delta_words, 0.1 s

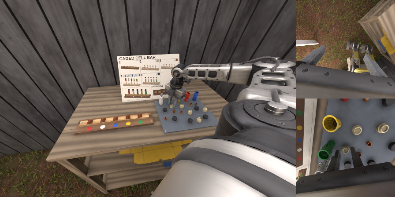R 152 404 464, 0 100 0, 67 0 -75, 30. L -446 119 -99, 0 100 0, 72 0 69, 110. Base. Head -44 38. Camera 438, 0 62 78, 100 0 0

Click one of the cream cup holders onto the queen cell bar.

R down 7 tipaway 0 L right 0 B500500500 E501500
